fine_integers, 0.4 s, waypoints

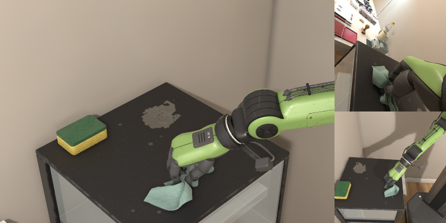R 419 -284 27, 20 -27 -94, 97 16 16, 0, tips 19 41 123, 21 57 126, 3 48 126, -12 47 122. Camera 404 523 768, 5 -81 -58, -100 -4 -2
41911,-28394,2684,18481,21166,-1057,0,1851,4128,12347,2146,5673,12563,344,4771,12625,-1246,4730,12192

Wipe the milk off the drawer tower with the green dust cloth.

41872,-28355,2678,18503,21181,-1044,0,1622,4987,12034,2083,4900,12276,461,4242,12360,-1246,4816,12193
